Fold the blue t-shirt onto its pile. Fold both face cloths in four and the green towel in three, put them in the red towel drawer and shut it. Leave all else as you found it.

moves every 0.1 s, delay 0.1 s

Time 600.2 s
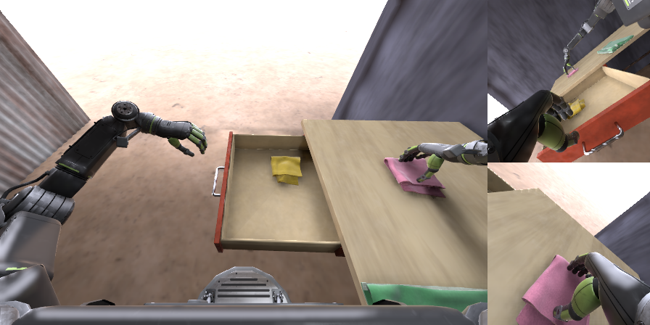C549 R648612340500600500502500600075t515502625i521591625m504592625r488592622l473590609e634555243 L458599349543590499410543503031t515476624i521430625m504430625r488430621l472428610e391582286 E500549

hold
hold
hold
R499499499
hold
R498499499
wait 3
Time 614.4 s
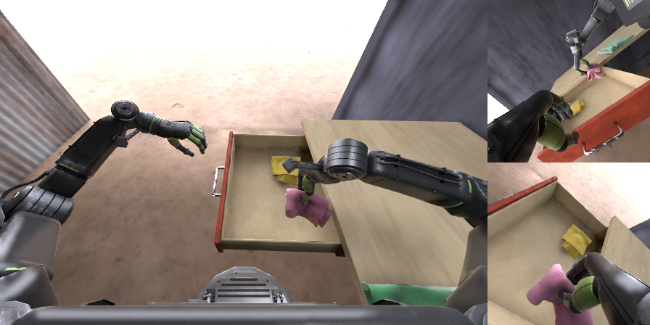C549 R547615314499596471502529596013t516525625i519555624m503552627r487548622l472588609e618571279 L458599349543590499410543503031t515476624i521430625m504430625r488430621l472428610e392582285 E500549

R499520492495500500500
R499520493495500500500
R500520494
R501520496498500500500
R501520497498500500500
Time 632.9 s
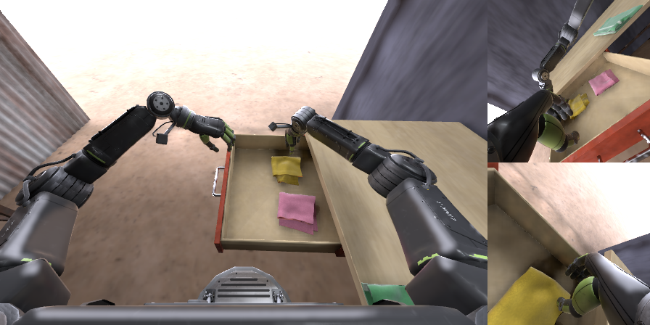C549 R555633385513598486502514599044t515517624i521576625m504576625r487577621l472579609e587577303 L477598353528595510404528505031t515476624i521430625m504430625r488430621l472428610e399578293 E500549

R503514501 L470497506495500495500
R503513500 L474497506495500496500
R502511499 L478498505496501496500
R501508499 L484498503497501497500
R501505500 L489498501498500499500
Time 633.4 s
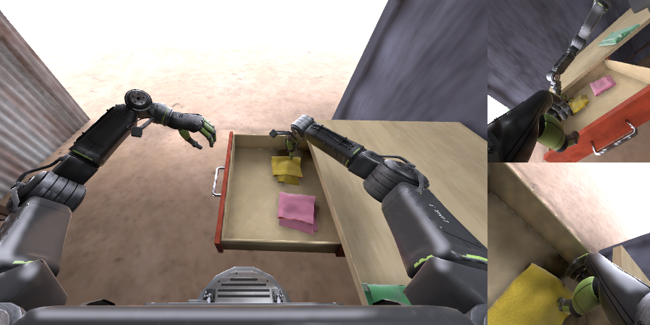C549 R556641386513598486502514599044t515517624i521576625m504576625r487577621l472579609e586580302 L462597356537593500407537503031t515476624i521430625m504430625r488430621l472428610e397578292 E500549

L494498500499500500500
R501500499
L501499499500500500500
hold
hold
hold
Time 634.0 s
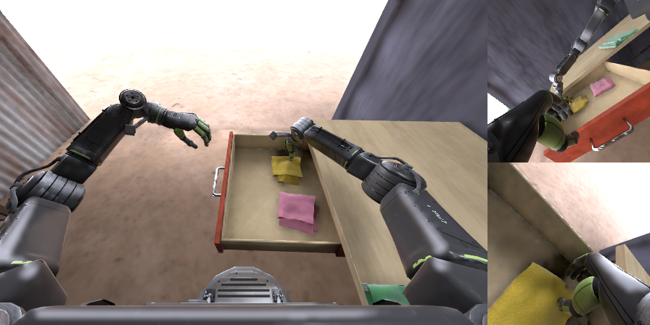C549 R556642386513598486502514599044t515517624i521576625m504576625r487577621l472579609e586581302 L461597356538593500407538502031t515476624i521430625m504430625r488430621l472428610e397578292 E500549

L501499499
R501499499 L502499499
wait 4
R500501499
R500503498
R500504498
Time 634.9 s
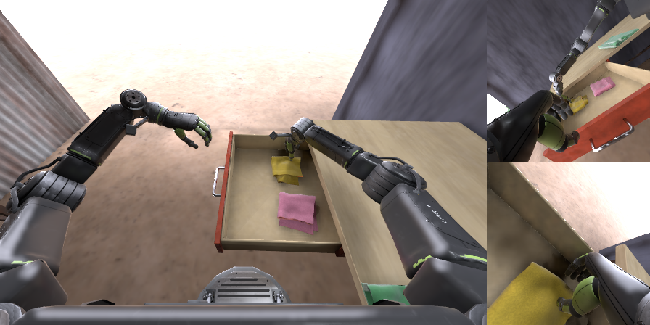C549 R557643386513598486502514599044t515517624i521576625m504576625r487577621l472579609e586581302 L461597356538593500407538502031t515476624i521430625m504430625r488430621l472428610e397578292 E500549

R501504498
R500504498
R500503499
R500502499e498498502
hold
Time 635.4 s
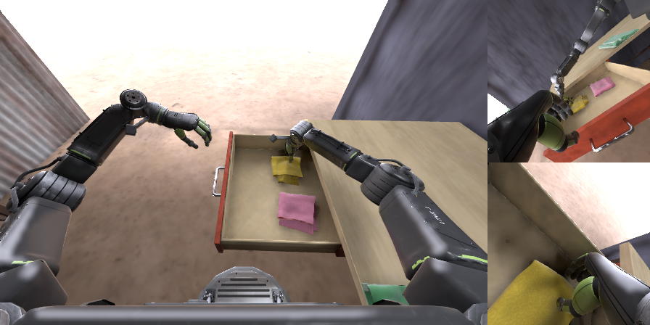C549 R557645386513598486502514599044t515517624i521576625m504576625r487577621l472579609e586582302 L461597356538593500407538502031t515476624i521430625m504430625r488430621l472428610e397578292 E500549

R501499499
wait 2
R501500499
R501501499
R501502498
R500503498
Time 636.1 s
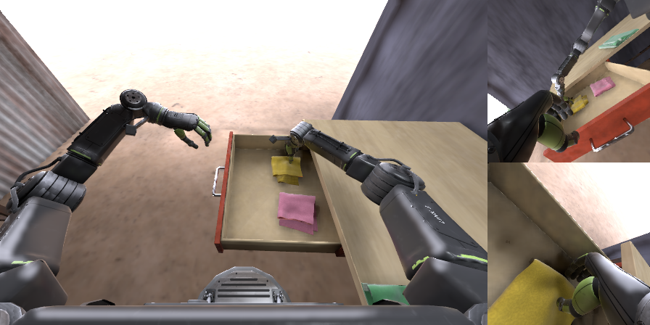C549 R557646385513598486502514599044t515517624i521576625m504576625r487577621l472579609e586582302 L461597356538593500407538502031t515476624i521430625m504430625r488430621l472428610e397578292 E500549

R501503499
R501503499
R501503498
R501503498t500501500
R501504498
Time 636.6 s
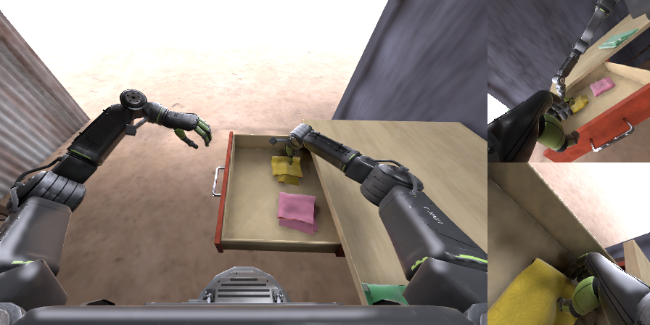C549 R557648385513598486502514599044t515517624i521576625m504576625r487577621l472579609e586583302 L461597356538593500407538502031t515476624i521430625m504430625r488430621l472428610e397578292 E500549

hold
R501503498
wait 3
Rt500505500i500495500m500495500r500495500l500494500
hold
Ri500495500m500495500r500495500l500495500
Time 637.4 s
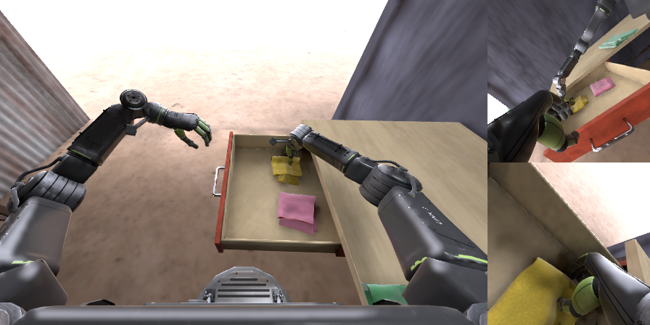C549 R557649385513598486502514599040t515518624i521573625m504573625r487575621l472576609e585583302 L461597356538593500407538502031t515476624i521430625m504430625r488430621l472428610e397578292 E500549

Rt500505500i500495500m500495500r500495500l500495500
R502503499i500495500m500495500l500495500
Rt500506500i500495500m500495500r500496500l500495500
Rt500501500i500495500m500495500r500496500l500495500
Ri500495500m500495500r500496500l500495500
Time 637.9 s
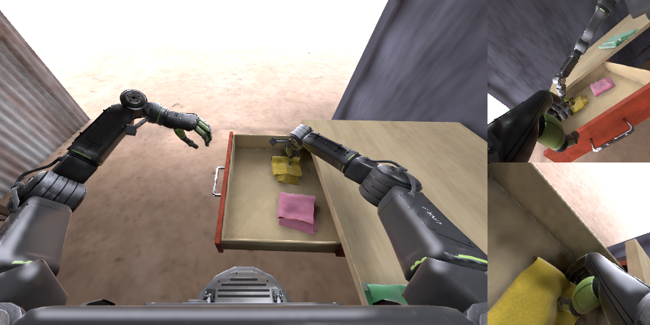C549 R557649385513598485502514599032t514519625i521566625m504566625r487568621l472568609e585583302 L461597356538593500407538502031t515476624i521430625m504430625r488430621l472428610e397578293 E500549

R502504499i500495500m500495500r500496500l500495500
Ri500495500m500495500r500496500l501495500
Ri500494500m500495500r500496500l501495500
Ri500494500m500494500r500496500l500495500
R502503498i500494500m500494500r500496500l500495500
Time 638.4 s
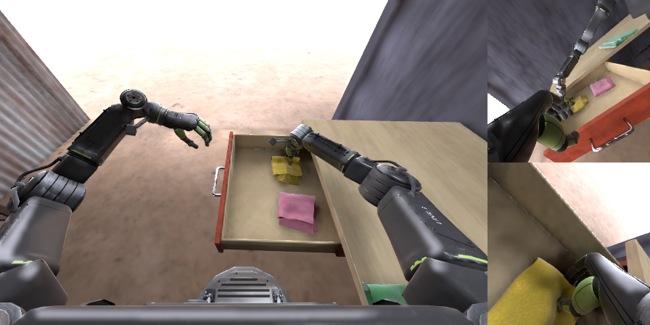C549 R557649386513598486502514599024t514518625i521557626m504557626r487561621l473559609e585583302 L461597356538593500407538502031t515476624i521430625m504430625r488430621l472428610e397578292 E500549

Ri500493500m500494500r500495500l500495500
Ri500493499m500494499r500495500l500495500
Ri500493498m500494499r500495500l500495500
R502504498t501512498m500498498r500491500l500495500
Rt502525495i499490496m500496498
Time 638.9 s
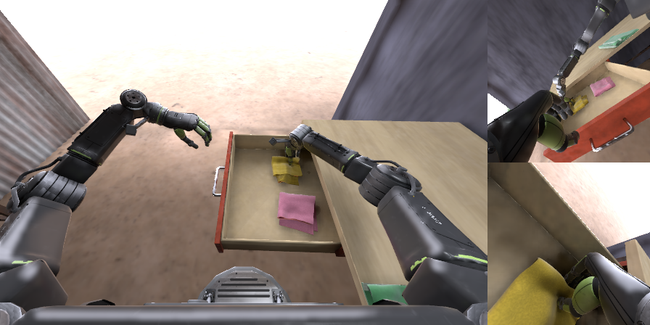C549 R557649386513598486502514599016t515518625i521549625m504549625r487552622l472551609e585583302 L461597356538593500407538502031t515476624i521430625m504430625r488430621l472428610e397578292 E500549

Rt504537489i498484493m500493496
Rt504538487i498483492m501492496
Rt505537486i498482491m501491496
Rt505537486m501490496
Rt505537486
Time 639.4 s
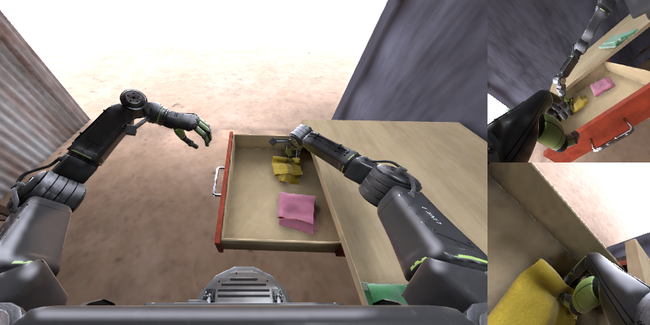C549 R557649386513598486502514599006t514525624i520546624m504546624r487547621l472549609e585583302 L461597356538593500407538502031t515476624i521430625m504430625r488430621l472428610e397578293 E500549

Rt505538486i498483491
Rt505538485
hold
R501503498t505538485
hold
R501504499
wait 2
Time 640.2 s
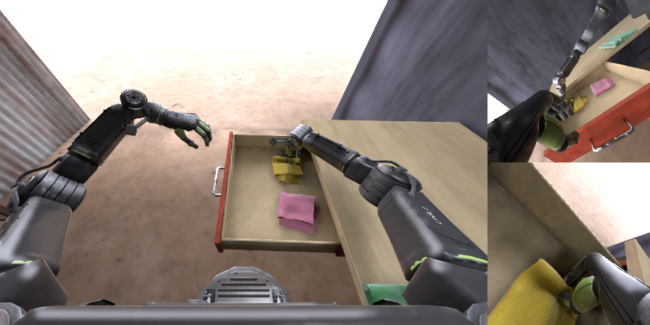C549 R557649386513598486502514599005t514526624i521547624m505546625r487547621l472549609e585583302 L461597356538593500407538502031t515476624i521430625m504430625r488430621l472428610e397578293 E500549

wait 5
R500497498
R500495496
R499491494
R497484492
R495478490
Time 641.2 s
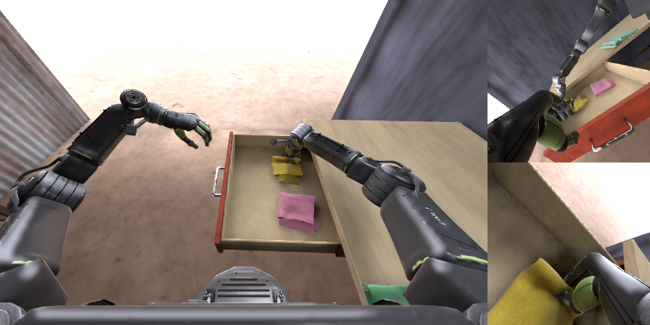C549 R557646383514598486502514599005t515528624i521547625m505547625r487547621l472549609e588582300 L461597356538593500407538502031t515476624i521430625m504430625r488430621l472428610e397578292 E500549

R494476489
R492475489499500501500
R492476489499500502500
R491477488499500502500
R491477488498501502500
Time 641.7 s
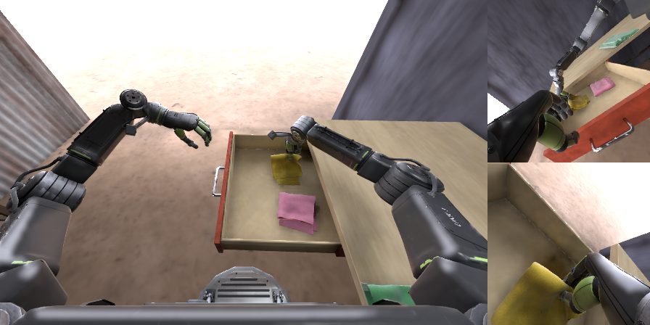C549 R552632377512598485502514599004t515528624i521547625m505547625r487547621l472549609e593578299 L461597356538593500407538502031t515476624i521430625m504430625r488430621l472428610e397578292 E500549

R490476488498501503500
R489477488498500503500e503490502
R489479487498500502500
R488481486498500502500
R486484485498501502500
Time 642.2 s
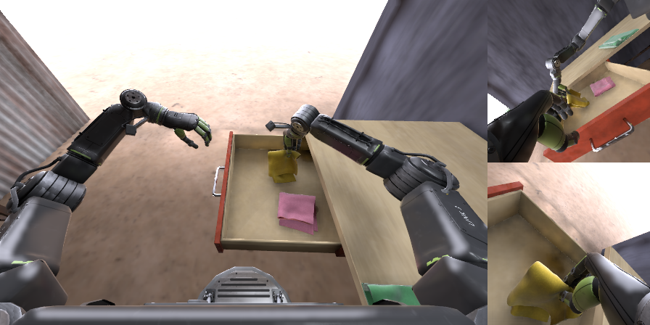C549 R546622371507598483502517599004t515528624i521547625m505547625r487547621l472549609e595574300 L461597356538593500407538502031t515476624i521430625m504430625r488430621l472428610e397578292 E500549

R484486484497501502500
R483487483496500502500
R483488483496500501500
R483488483497500501500
R483488483497500502500
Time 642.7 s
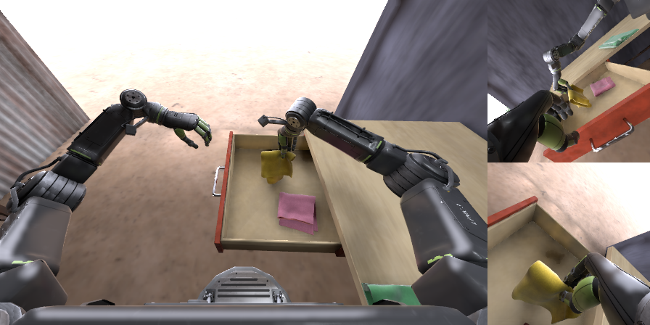C549 R536614362504597477502523597004t515528624i521547625m505547625r487547621l472549609e593572301 L461597356538593500407538502031t515476624i521430625m504430625r488430621l472428610e397578292 E500549

R483489483496501502500
R483489483496501502500
R483489482497500502500
R483489481497500501500
R485491481496500501500
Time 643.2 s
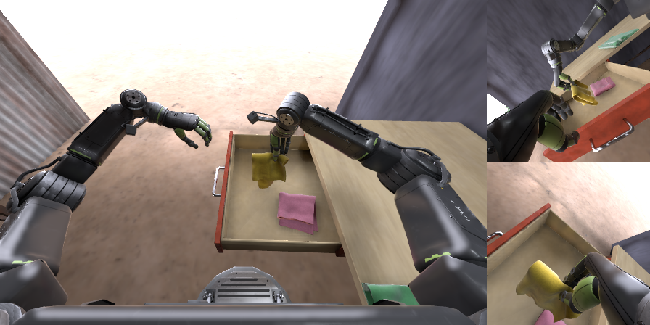C549 R528609353501596472502528596004t515527624i521547624m505547625r487547621l472549609e590572304 L461597356538593500407538502031t515476624i521430625m504430625r488430621l472428610e397578292 E500549

R486493480495500501500e493497504
R487496478495500501500e495498503
R489498477495500500500
R490500475495500500500
R490500475495500500500
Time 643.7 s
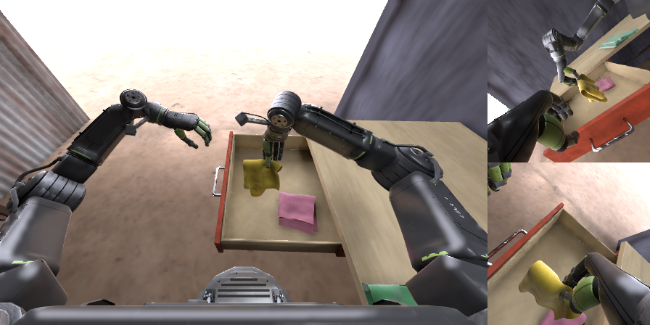C549 R520607341500593464502536593004t515527624i521547624m505547625r487547621l472549609e587572305 L461597356538593500407538502031t515476624i521430625m504430625r488430621l472428610e397578292 E500549

R490501475494500500500e496498502
R490501476494500500500e498491503
R489500476495500501500e497488504
R490500476495500501500e499490503
R492500478495500500500e496494503
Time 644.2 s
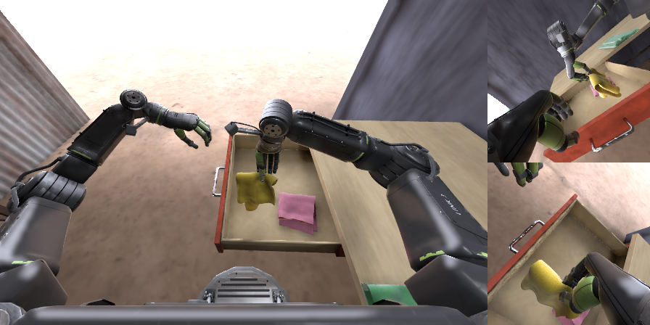C549 R514608328499590456502544590004t515527624i521547624m505546625r487547621l472549609e586568306 L461597356538593500407538502031t515476624i521430625m504430625r488430621l472428610e397578292 E500549

R493500482496500500500e495494503
R495500486497500500500e498494502
R497500490497500500500e498493502
R499499495e500495501
R500499498
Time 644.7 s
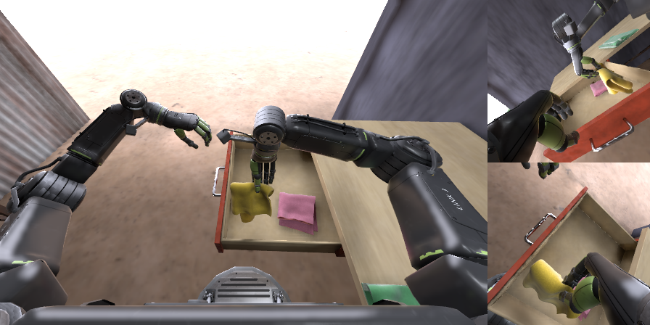C549 R511608320500587450502550587004t515527624i521546624m505546625r487547621l472549609e585565307 L461597356538593500407538502031t515476624i521430625m504430625r488430621l472428610e397578292 E500549

hold
hold
hold
hold
hold
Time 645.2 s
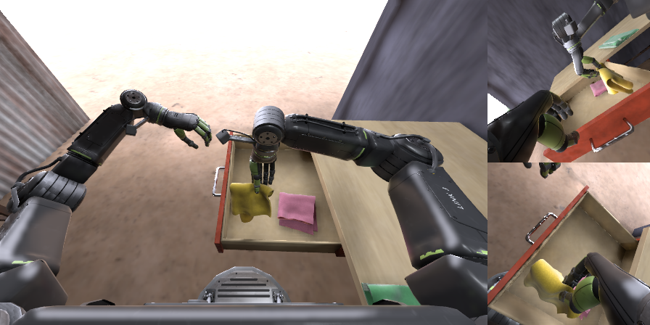C549 R511608320500587450502550587004t515527624i521546624m505546625r487547621l472549609e585565307 L461597356538593500407538502031t515476624i521430625m504430625r488430621l472428610e397578292 E500549

hold
hold
R501498502501500500500
R501497506502500500500
R502496511504500500500
R502496514506500501500
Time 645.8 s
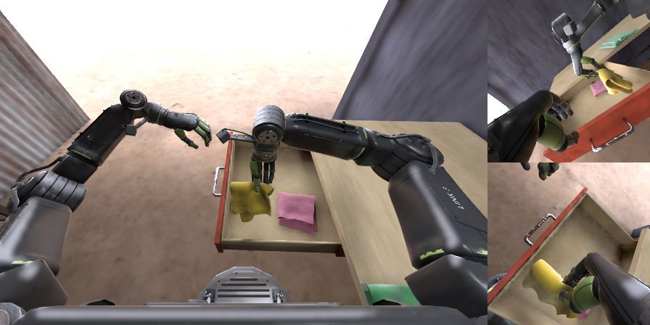C549 R511608323500588453502547588004t515527624i521547624m505546625r487547621l472549609e584564308 L461597356538593500407538502031t515476624i521430625m504430625r488430621l472428610e397578292 E500549

R503495518507500501500
R503494521508500500500
R503494522509501500500
R503495521509500500500
R504495522509500500500
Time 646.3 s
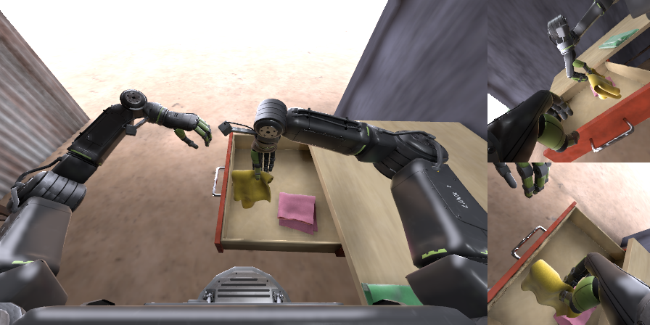C549 R512606335499594467502533594004t515528624i521547625m505547625r487547621l472549609e585562308 L461597356538593500407538502031t515476624i521430625m504430625r488430621l472428610e397578292 E500549

R503494522509500500500
R503494522509500500500
R503495521509500500500
R503495521509500500500
R503496522509500500500
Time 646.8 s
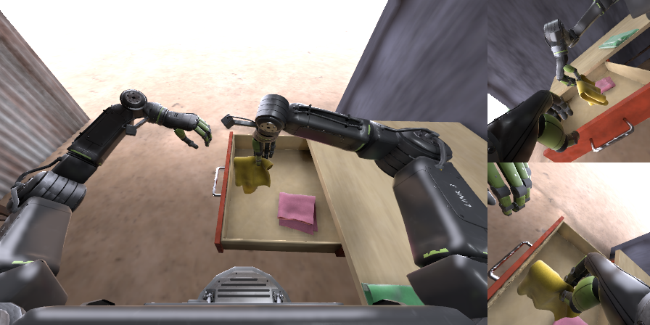C549 R513604347500598481502519598004t515528624i521548625m505547625r487547621l472549609e585561308 L461597356538593500407538502031t515476624i521430625m504430625r488430621l472428610e397578292 E500549

R502497522509500500500t504536485e501497500
R502498521509500500500e501497500
R502499521510500500500
R501501521510500500500
R501503521510500501500
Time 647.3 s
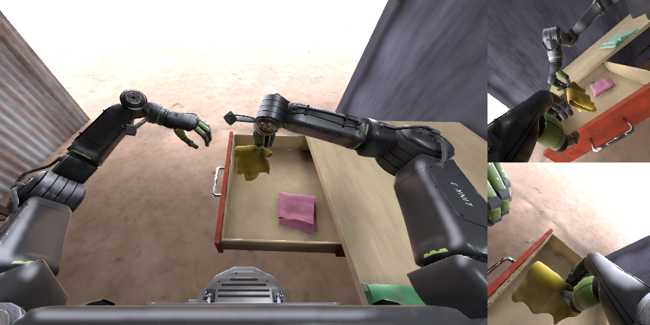C549 R514603360500600498502502600004t515529624i521548625m505548626r487547621l472549609e585561308 L461597356538593500407538502031t515476624i521430625m504430625r488430621l472428610e397578292 E500549

R501503521511500501500
R501503521511500500500
R501503521511500500500
R501503522511500500500
R501504521511500500500e496505501
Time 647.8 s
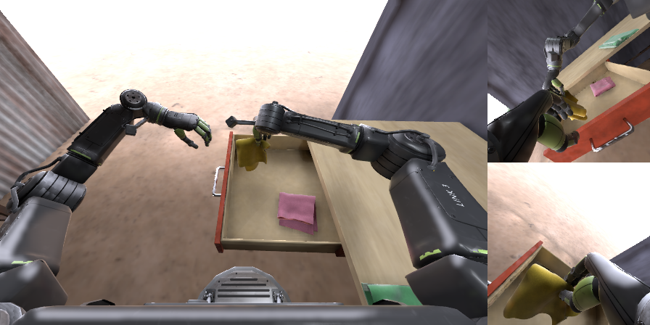C549 R515605373500598518502482598004t515530624i521549625m505549626r487547621l472549609e584564308 L461597356538593500407538502031t515476624i521430625m504430625r488430621l472428610e397578292 E500549

R501505519510500500500e496504501
R501506518511500500500
R501511515513501500500
R501514510514500500500
R500517503515500500500
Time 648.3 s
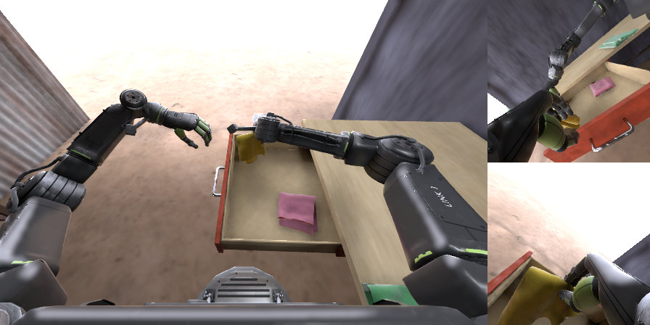C549 R515610384501592538502462592004t515530624i521549625m505549627r487547621l472549609e582570307 L461597356538593500407538502031t515476624i521430625m504430625r488430621l472428610e397578292 E500549

R500519498515500501500
R500519491511500501500
R501516487506500500500
R501515483504500500500e503511495
R500514480504500500500e504511494
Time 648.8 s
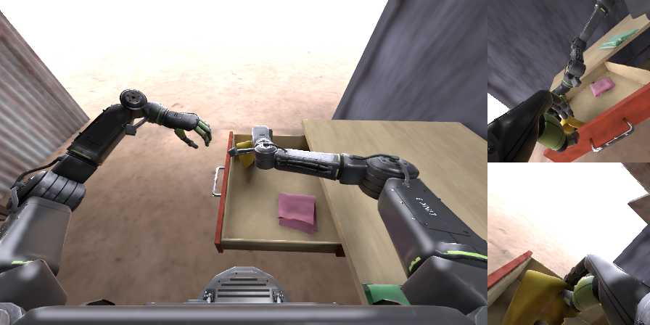C549 R515619382501583555502445583004t515531624i521549625m505549627r487547621l472549609e583579304 L461597356538593500407538502031t515476624i521430625m504430625r488430621l472428610e397578292 E500549

R501512479503500500500e503511494
R500512478502500500500e503510494
R500511478e503509495
R500510477e503509495
R501508477e503509494
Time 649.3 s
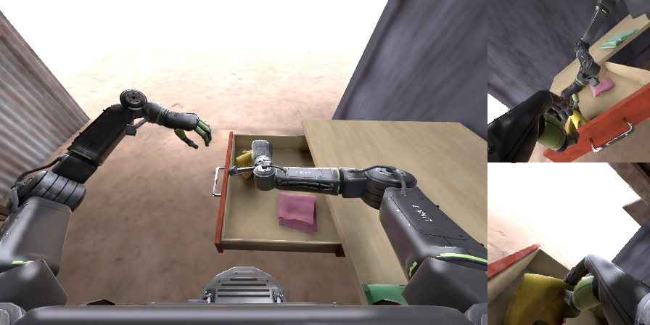C549 R514626370501581559502441581004t515531624i521550625m505550627r487547621l472549609e585585301 L461597356538593500407538502031t515476624i521430625m504430625r488430621l472428610e397578292 E500549

R500508477e503508494
R500509478e502508495
R500510478499500500500e502508495
R500510477498500500500e502508495
R500510478497500500500e501507495
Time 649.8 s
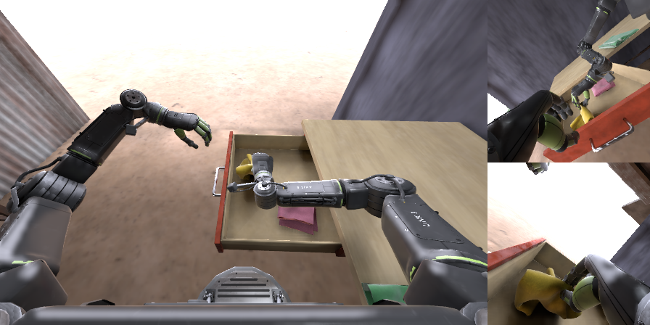C549 R514633357501582557502443582004t515531624i521550625m505550627r487547621l472549609e587589298 L461597356538593500407538502031t515476624i521430625m504430625r488430621l472428610e397578292 E500549

R500510478497500500500e501507495
R500510478497500500500e501507495
R500511478496500500500e501507495
R500510479496500500500e501507495
R500510478496500500500e501507495
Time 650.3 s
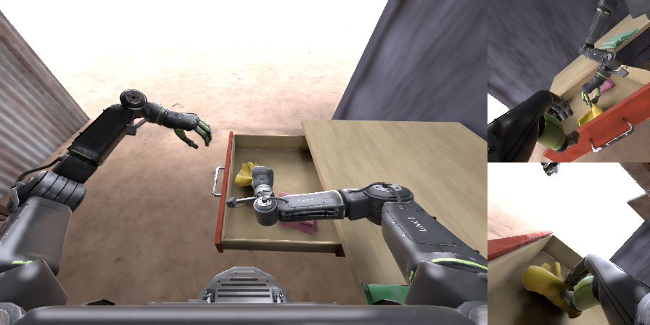C549 R514639346501585552502448585004t515531624i521549625m505549627r487547621l472549609e587593295 L461597356538593500407538502031t515476624i521430625m504430625r488430621l472428610e397578292 E500549

R501509478495500500500e501506495
R501509478494500500500e501505496
R500509479493500500500
R500507481493500501500
R500506484494500500500
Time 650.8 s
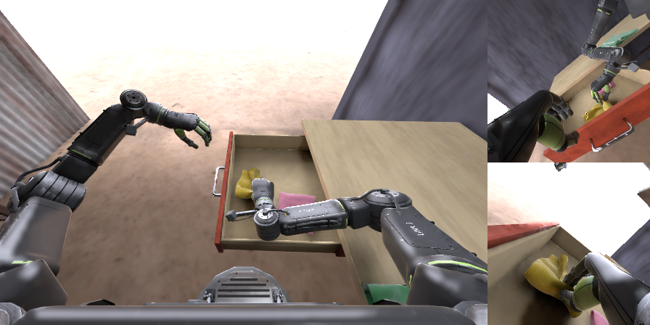C549 R514644335501591542502458591004t515530624i521549625m505549627r487547621l472549609e588596292 L461597356538593500407538502031t515476624i521430625m504430625r488430621l472428610e397578292 E500549

R500505488496500500500
R500503491497500500500
R501502494
hold
hold
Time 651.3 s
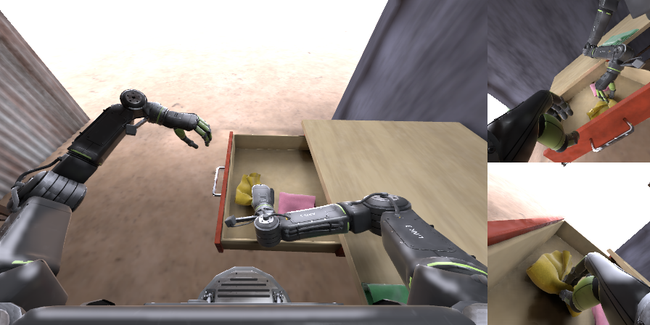C549 R514646330501593538502462593004t515530624i521549625m505549626r487547621l472549609e588598292 L461597356538593500407538502031t515476624i521430625m504430625r488430621l472428610e397578293 E500549

hold
Rt504531487i498483492m500491494r500502500l500502500
Rt502517495i499497498m499503498r500508501l499507501
Rt501501499i500513501m500515499r499520502l499518501
Rt501494501i500517501m501521502r500515500l500519500
Rt501492501i500517500m501516500l501513499
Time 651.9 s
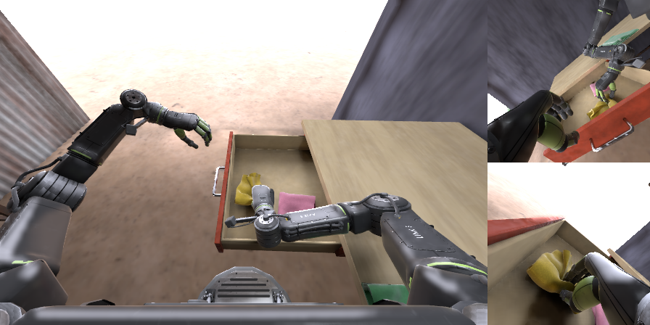C549 R514646329501593537502463593017t515530624i521560626m504563626r487563623l471565610e588598292 L461597356538593500407538502031t515476624i521430625m504430625r488430621l472428610e397578293 E500549

Rt501493500i500513498r501506499l501506499
R500499500t500498500i500506499m500501499
Ri500500499m500499500
Rt500501500i500497501m500498500
Rt500506499i500500501r500497500l500497500
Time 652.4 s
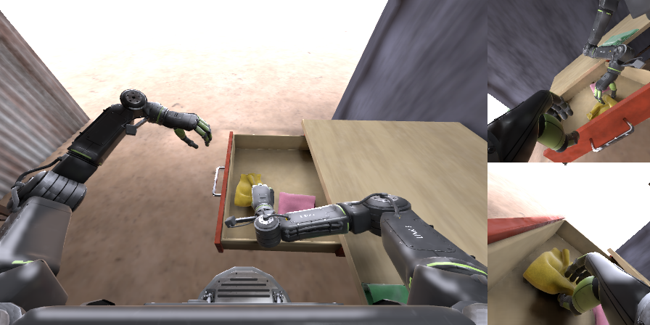C549 R514646330501593537502463593030t515524624i521570625m504569626r488569622l472571609e588598291 L461597356538593500407538502031t515476624i521430625m504430625r488430621l472428610e397578292 E500549

Rt500510498i500499500m500498499
Rm500498499r500497500
Rt500503500r500498500l501498500
Rt500499501
Rt500498501r500499500
Rr500499500l500499500
Rt500499500r500499500
